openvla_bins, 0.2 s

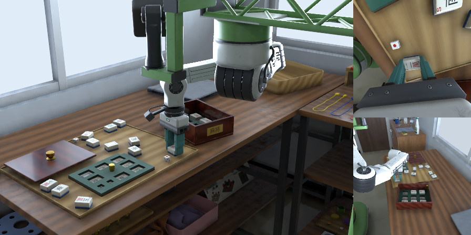R -7 101 1474, 1 93 37, -61 -29 74, 39. Base. Camera 675, -1 -93 -38

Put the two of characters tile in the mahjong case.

128 123 126 128 128 128 76 128 128 128
